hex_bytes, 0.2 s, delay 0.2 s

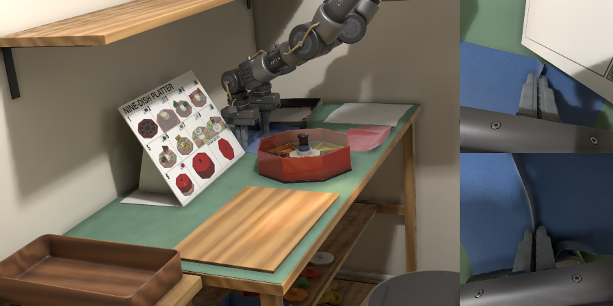R 46 681 2280, 0 100 0, -90 0 44, 3. L -28 681 2128, 0 100 0, -89 0 45, 2. Base. Camera 695, -3 31 95, 99 10 0

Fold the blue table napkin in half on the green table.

8008007B37E380B80BF2F80D7FF7BA7D07EC7FFFFF800800800
